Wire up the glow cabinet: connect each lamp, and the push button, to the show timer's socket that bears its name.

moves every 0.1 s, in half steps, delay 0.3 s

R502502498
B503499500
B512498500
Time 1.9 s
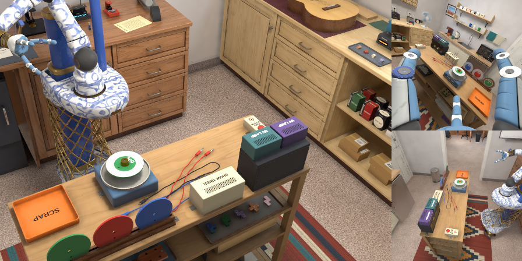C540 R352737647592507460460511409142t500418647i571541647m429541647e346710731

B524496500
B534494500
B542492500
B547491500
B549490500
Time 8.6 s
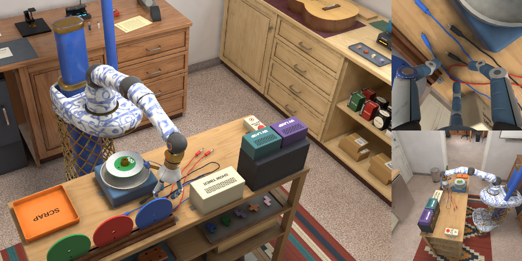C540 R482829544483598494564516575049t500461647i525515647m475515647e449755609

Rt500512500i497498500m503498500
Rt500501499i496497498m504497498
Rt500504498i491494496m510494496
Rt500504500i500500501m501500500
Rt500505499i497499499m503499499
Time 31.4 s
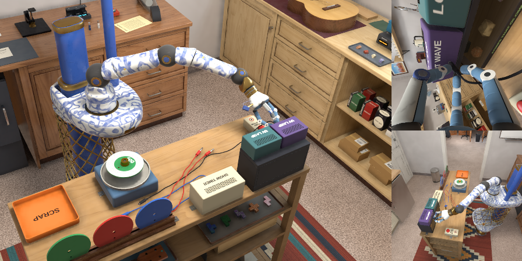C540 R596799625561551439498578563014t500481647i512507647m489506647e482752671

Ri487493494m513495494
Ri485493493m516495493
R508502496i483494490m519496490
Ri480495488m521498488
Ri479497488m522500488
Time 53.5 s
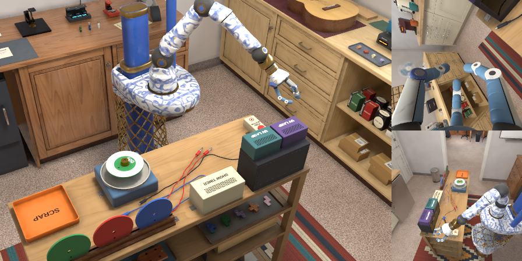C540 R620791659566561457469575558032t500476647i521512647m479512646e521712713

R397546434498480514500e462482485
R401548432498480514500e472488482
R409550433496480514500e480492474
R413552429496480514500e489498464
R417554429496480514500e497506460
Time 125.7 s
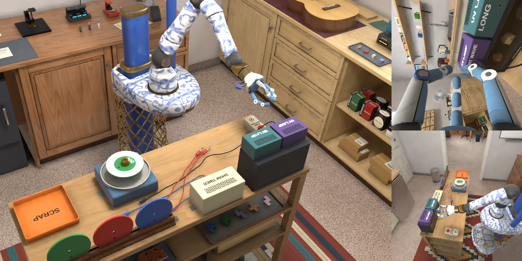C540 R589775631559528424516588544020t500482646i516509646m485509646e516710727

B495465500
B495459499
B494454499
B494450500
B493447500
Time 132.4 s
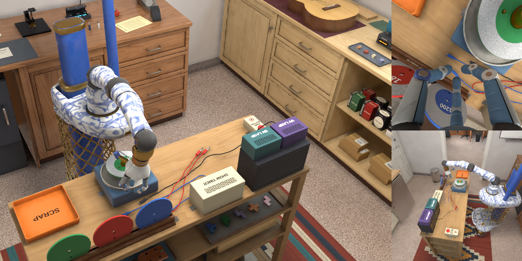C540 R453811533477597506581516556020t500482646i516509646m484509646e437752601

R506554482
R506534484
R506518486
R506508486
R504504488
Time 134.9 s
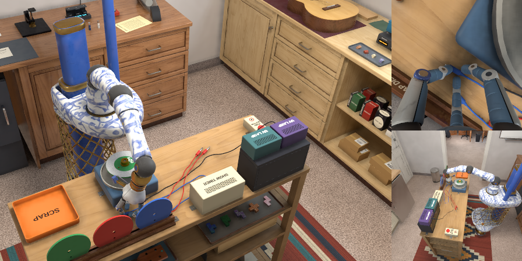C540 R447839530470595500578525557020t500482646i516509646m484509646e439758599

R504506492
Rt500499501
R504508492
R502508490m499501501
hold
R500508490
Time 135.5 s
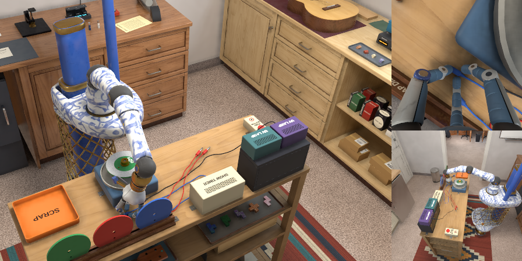C540 R447839530469595500578525557020t500482646i516509646m485509646e439758599

Rt500498501
R500508490
R500508490t500497501m498500501
R500510488
R500508488t500497501
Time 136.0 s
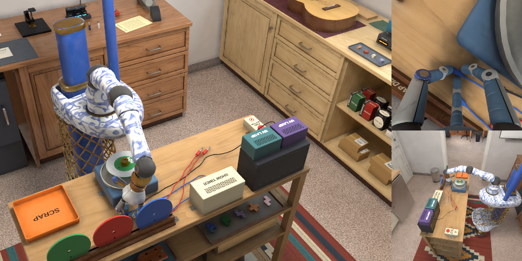C540 R447839530469595500578525557019t500483646i516509646m485509646e439758599

R500508490t500497501m497500501
R500508490
R500510490
R498510490
Rm497501502
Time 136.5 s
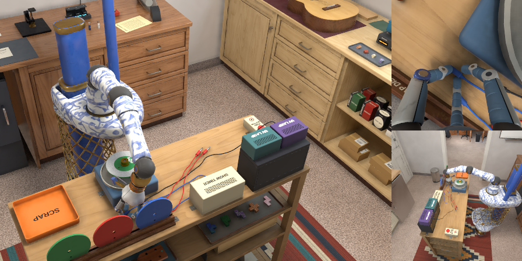C540 R446839529470595500578525557020t500481646i516509646m485509646e439759598

R500508490t500499501m496501502
hold
hold
hold
Rt500501500i496497500m502498501
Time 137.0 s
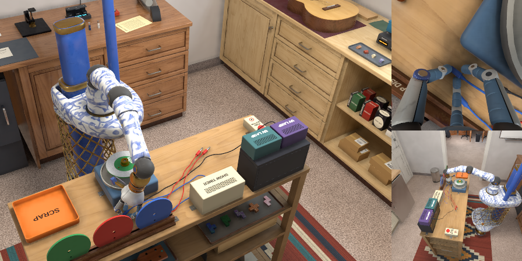C540 R446839529470595500578525557021t500480647i516509646m485509646e438759598

Rt500502499m503497500
Ri496497500m504497500
Ri495497500m504498500
Rt500506498i492496496m506496497
Rt500507497m506497496
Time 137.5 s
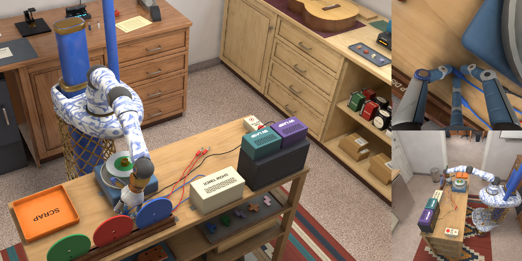C540 R446839529470595500578525557016t500481647i513507647m488507646e438759598

Rt500507497i492496495m507496496
Rt500507497i492496495m508496495
Rt500508497i491495495m509495495
Rt500509496i490495494m510495494
R506504492498500504500i489494494m511494494
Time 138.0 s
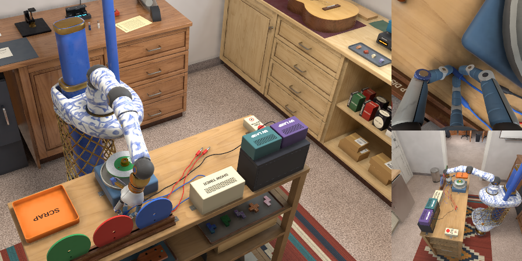C540 R446839529469595500578525557013t500483646i512506646m489506646e438759598

R508500488492500514500t500510496i487494493m512494493
R510494484486500522500t500510495i486493492m513493492
R512490482482500526500t500509496i485493491m515493491
R512482482480500526500i484492490m517492490
R512474482480500526500t500508496i483492489m518492489
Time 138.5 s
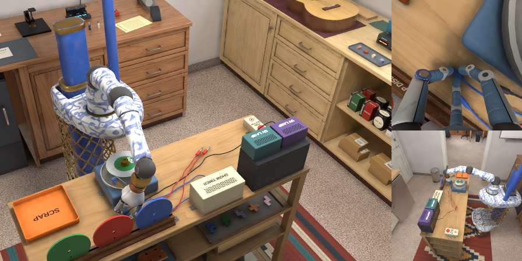C540 R446839528463593496576533556010t500486645i511506646m489505646e442760600

R512470482482500526500t500509496i482492489m519492489
R512468482484500526500t500510495i481492488m520492488
R512474486488500520500i480492488m521491487
Rt500511494i479491486m522491485
R504498490t500512494i478491486m523490485
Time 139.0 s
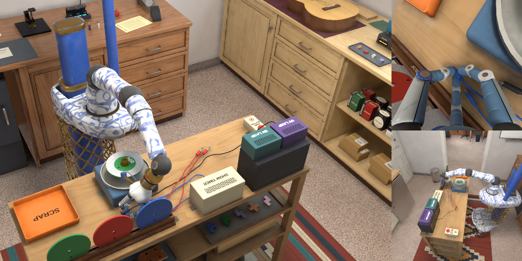C540 R447832525444580481566558548008t500487645i511505645m489505645e451762604

Ri477491485m524490484
Rt500513493i476490484m525490483
R506504492498500500500i475490483m526489482
Rt500514493i474489482m527489481
Rt500514492i473489481m527488480
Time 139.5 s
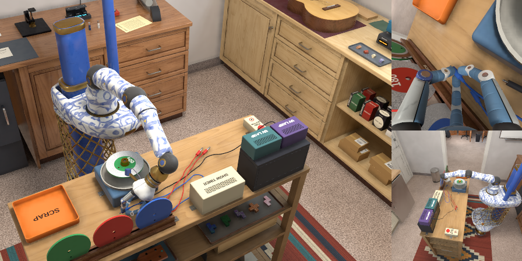C540 R447829524439576478562564546008t500488644i511505645m489505645e452763605

Rt500515492i472488480m528488479
Rt500515491i472488479m529487478
Rm529488478
R506502492i471489479
R506496492
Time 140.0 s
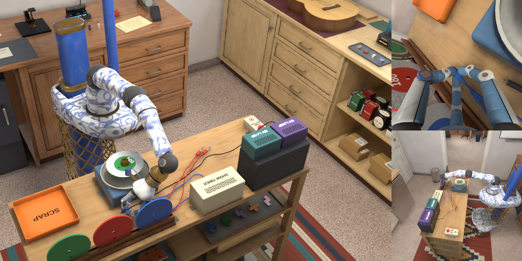C540 R447829524439576477562564545007t500489644i510505645m490505645e452762605

R506486496500498502500t500514492
R508460504500494502500
R512432512500488502500
R520408524498482502500t500513493m530488477
R529398536498476502500
R543400549496470502500t500514492i469488476m532487475
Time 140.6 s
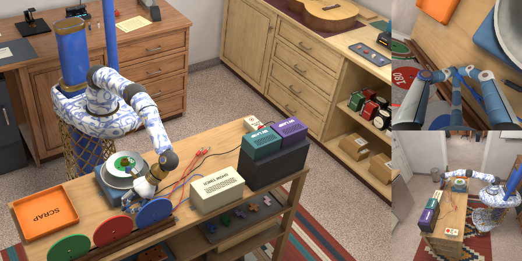C540 R448823525439575475560564547007t500489644i510506645m490506645e453754609

R553410555496470502500m532487474
R561420563496470502500t500512493i470489478m531488476
R565430565498472500500t500514492i469488476m532487474
R573440569498472500500t500512493i470489478m531488476
R579446573496472500500t500513493i469488476m533487474
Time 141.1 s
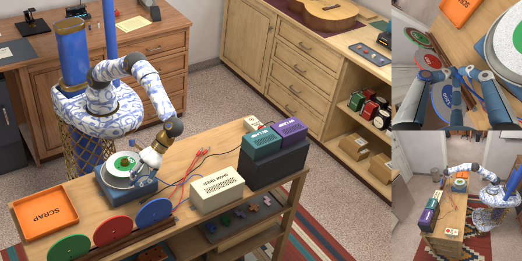C540 R456799536446574460548567557007t500489644i510506645m490506645e453732624

R585454577496472502500
R587460579496472500500t500511493i470489477m532488475
R591468577498474500500t500511494
R589472577498474500500
R591478577496474500500
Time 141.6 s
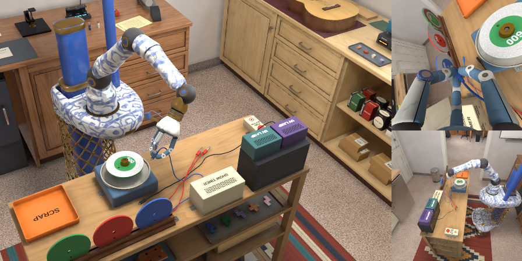C540 R476783555459572444532569565007t500489644i510506645m490506645e450717643

R591482577496476498500
R595488576498474498500
R595492574498474498500e495486550
R595498576496474498500
R599502576496474498500t500510495i469489477m533488474
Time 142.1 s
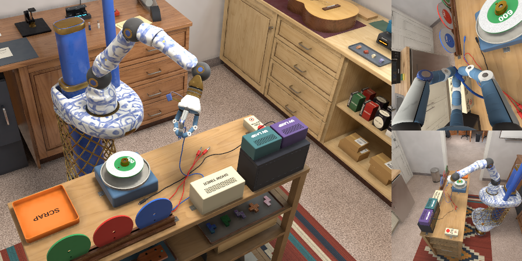C540 R499775576474570433516571568007t500489644i510506645m490506645e450714654

R601506574496472498500
R601510570498470498500t500512494i468488475m534487472
R599514568498470498500t500515491i465486470m537486467
R599520564496470496500t500511494i468488475m534487471
R601528560496468496500t500514492i465487470m537486467
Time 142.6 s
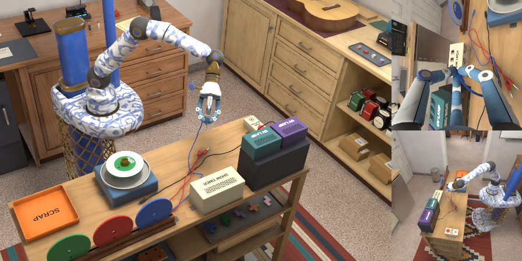C540 R524774596492568427501573568007t500489644i510506645m490506645e456716662

R603534556496464494500t500517490i462485466m539484462
R599542546496464494500t499518489i461484463m540483460
R591548534498464494500
R582554519498468496500m539484463
R568556503498476496500m538485464
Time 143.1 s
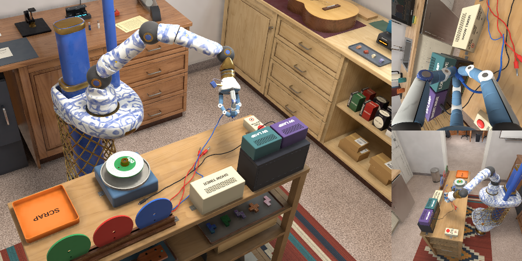C540 R551780613515565426484576563006t500489644i510506645m490506645e465724667

R552552491498484496500t499517490m539485463
R536544485500490498500
R522530486500494500500
R514516490t499511494i465487471m536487470
R508506494500498498500t499506497i468491477m532490476
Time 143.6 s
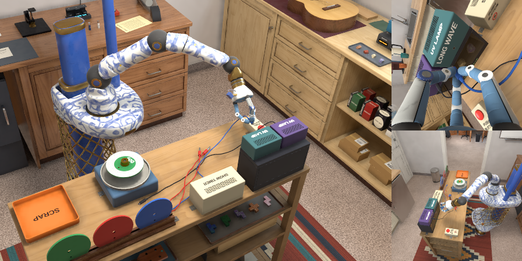C540 R571794618535563431472578556006t500490644i510506645m490506645e474735666

Ri468490476m534489473
R504502496m535488471
hold
Ri467490475
R502502498
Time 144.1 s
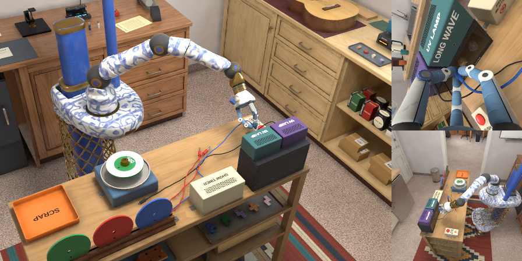C540 R573796616537563432471578556007t500488644i510506645m490506645e475736665

R496504492498500500500
R486508482496500498500
R475510468494500496500
R467512457492500496500
R477510464494500498500t499507497m535488470
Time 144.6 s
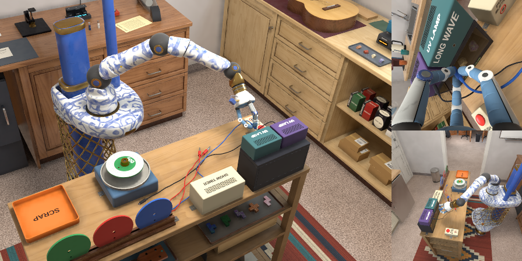C540 R572797616537562431471578555007t500488644i510506645m490506645e474735665

R494506476i467491475
R504504488498500500500
R504502494t499507497
hold
R504502498t499506497
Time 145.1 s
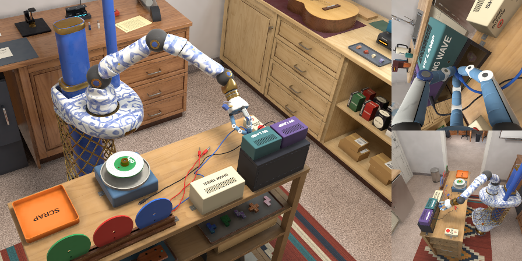C540 R566798608539558428473582551007t500488645i510506645m490506645e471731665

Rm536489470
hold
hold
Rt499506497
Rt499506497
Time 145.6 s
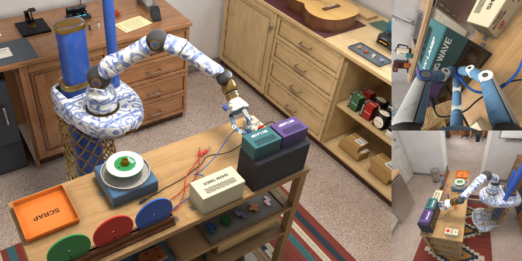C540 R566798607539557428473582551007t500488645i510506645m490506645e471731665

Rt499506497
Rt499506497
R506504494t499506497
R510506490t499506497
R512504488498500498500t499506497
R510502488t499506497
R508502490t499506497
R508504492t499506497
R508504492t499506497
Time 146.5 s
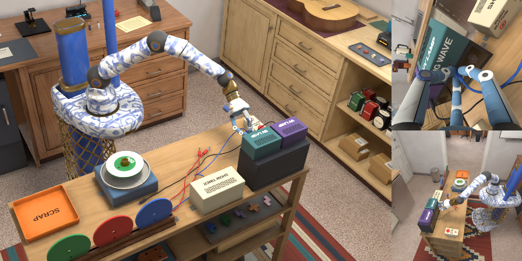C540 R567799606539557428474582550007t500488644i510506645m490506645e472732665

R508502494
R506502494
R506502494t499506498
Rt499509496i464489470m538486465
R506502494t499512494i461487466m540485461
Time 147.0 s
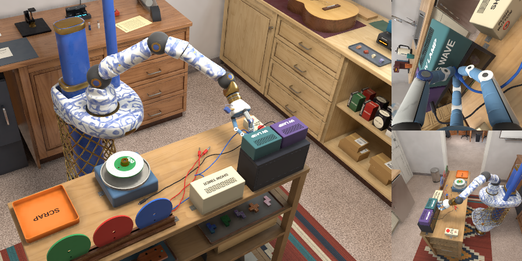C540 R568799604540556427474583550007t500488644i510506645m490506645e473733664

Rt499514492i459485461m540484459
Rt499514492i460485462m539485463
Ri461487465m539486463
R506502494t499513493
R506504492t499513493
R508504490t499512493
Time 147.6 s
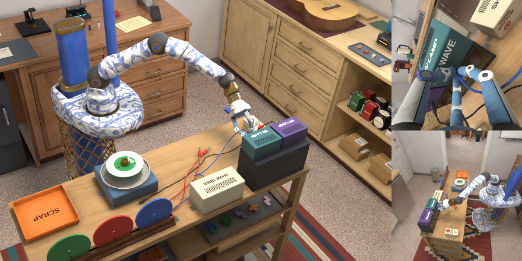C540 R568799604540556428474583550006t500490644i510506645m490506644e473734663

R508504490t499512493
R508504490t499512494
Rt499511494
Rt499511494
Rt499511494
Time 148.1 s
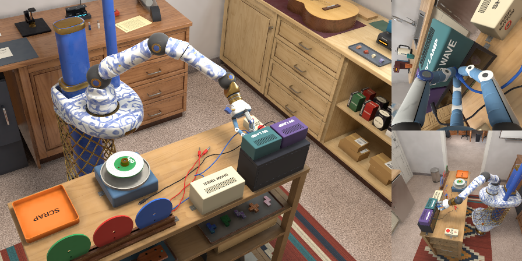C540 R569799603540556428474583550006t500490644i510506645m491507644e473734663

Rt499511494
R508504490
hold
R508504488t499510495
Rt499510495i460487464
Rt499510495
Rt499510495
Rt499510495i460487464
Rt499510495
Rt499508496i464489470m536486468
R506504492t500503499i483494491m517493490
R504504494t500499500i500500501m501500500
R504504494t500499500i500501500m500501500
Rt500498500i501501500m499500500
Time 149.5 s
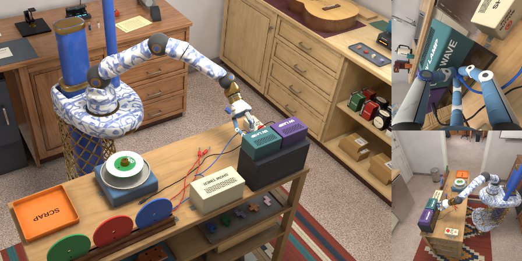C540 R569799603540556428474583550007t500490644i510507645m491507645e474735663

Rt500497500i500500499m499500499
Rt500495500i502501499m498501499
Ri503501499m498501499
Rt500499500i502501499
R504504500498500500500i501501500
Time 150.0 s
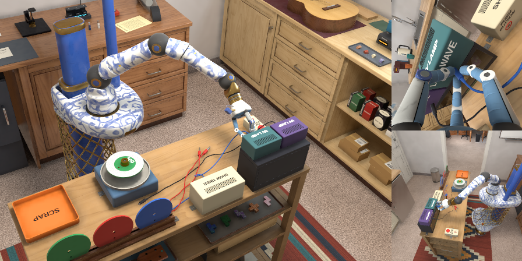C540 R569799603540556427474583550013t500487644i513508646m487508645e473734663

R502504504492498496500t500498501i502501501m498501501
R498506510484498492500t500496502i503501502m497501502
R496508514476498488500t500495502i503501501m497501502
R494510516472498484500m497501501
R494510516468498483500t500498501
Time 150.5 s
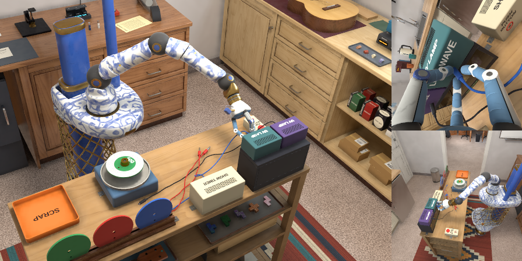C540 R568799603541552426475585546019t500483644i515509645m485510645e474734664

R494510516466498481500
R496510514468498481500
R500508510472498484500e503524562
R502508504474498486500e503524550
R504506500482498490500
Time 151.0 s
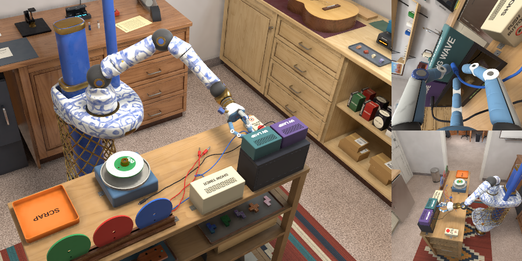C540 R566800607549525416488597521026t500479647i518510646m482511646e476738680

R502504498490500494500
hold
hold
hold
R500506496
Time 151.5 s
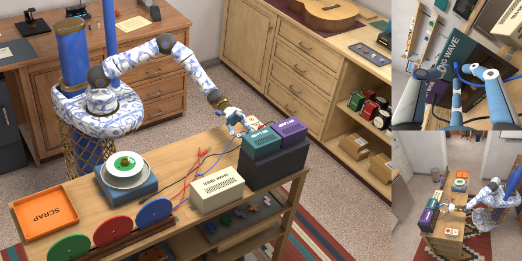C540 R565800608551506414497600505026t500479647i518510646m482511646e479746687

R498506494
hold
hold
hold
Rt500510500i491495500m508495500
Rt500511500i490494499m511494499
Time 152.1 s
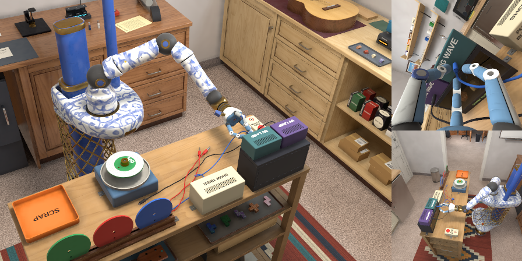C540 R565800608551506414497600505026t500479647i518510646m482511646e480747687

Ri489493498m511493498
Ri492495498m509495498
Rm506496498
Rt500502500i493497497m509495496
R504504498t500503499i489496495m512494493
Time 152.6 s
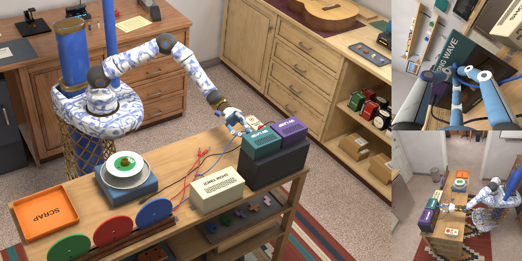C540 R565800608551506414497600505003t500489647i508504646m492505646e480747687

Rt500504499i486495493m516493491
Rt500505498i483495491m518492489
Rt500507497i481495489m520493487
Rt500508496i479496487m520494487
hold
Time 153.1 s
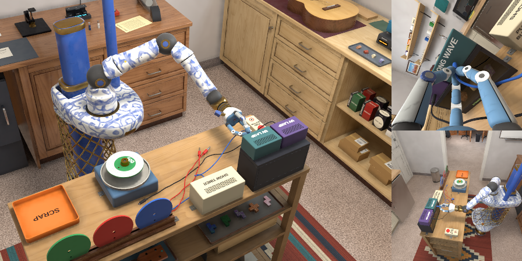C540 R565800608551506414497600505002t500489648i507502646m492503646e480747687

hold
R504502496
R506500494
R508500492
R508502490
R508504486
R510504484
R510502482t500501499i496499498m506499497
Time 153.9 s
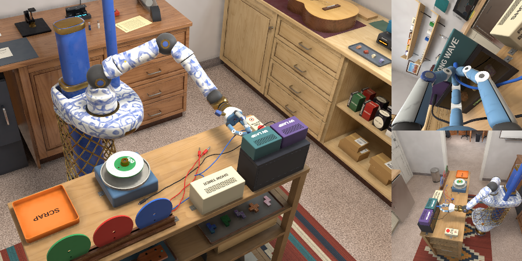C540 R565800608551506414497600505001t500490647i507503645m492503646e480747687

R510504482i494499497m509498496
R508504484i491499496m513497494
Rt500503499i488498495m516496492
Rt500504499i486498494m518496491
Rt500505499i483497493m519496491
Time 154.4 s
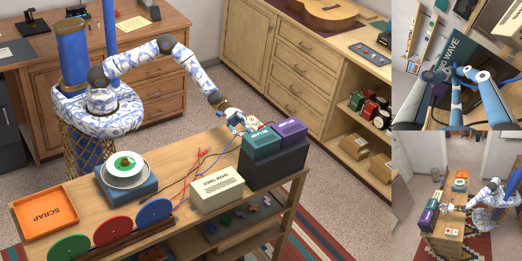C540 R566800607551506414497600505002t500489647i507503645m492503645e480747686

Rt500497500i502503501m498503501
Rt500490499i511508501m490507501
R508504490t500484499i517512501m483511500
R504504500t500489500i514508501m483510500
R500504508t500496500i506503500m493504500
Ri500499500m500499500
